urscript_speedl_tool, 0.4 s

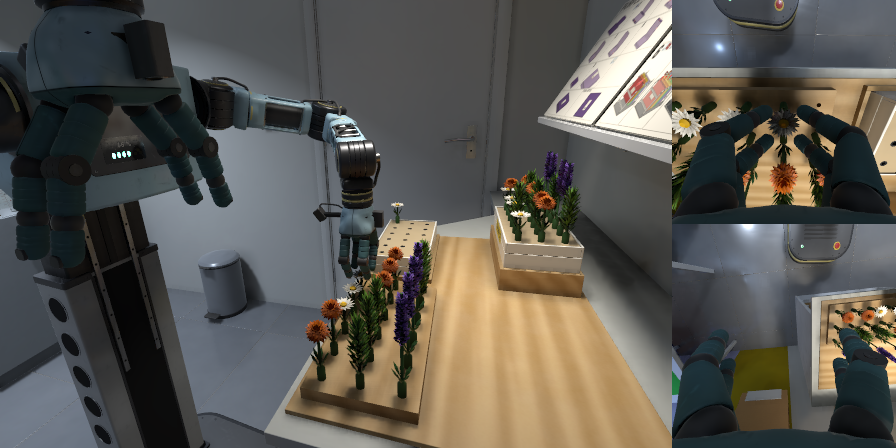R -153 67 258, 0 100 0, 42 0 91, 112, tips 19 -66 131, 19 66 131, -19 66 131, -19 -66 131. L 30 312 643, 0 100 0, 33 0 94, 24, tips 19 21 130, 19 -20 130, -19 -19 130, -19 19 130. Base. Camera 413, -2 32 95, 100 6 0

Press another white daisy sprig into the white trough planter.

speedl(in_tool([0.000, 0.000, 0.000, 0.00, 0.00, 0.00]), a=5) # right
rq_move(0) # right
set_thumb([0.000, 0.000, 0.000]) # right
set_index([0.000, 0.000, 0.000]) # right
set_middle([0.000, 0.000, 0.000]) # right
set_ring([0.000, 0.000, 0.000]) # right
speedl(in_tool([0.000, -0.001, 0.007, 0.00, 0.00, 0.00]), a=5) # left
rq_move(210) # left
set_thumb([0.000, -0.007, 0.002]) # left
set_index([0.000, 0.001, 0.002]) # left
set_middle([0.000, 0.007, 0.002]) # left
set_ring([0.000, 0.000, 0.000]) # left
set_base([0.000, 0.000, 0.000])
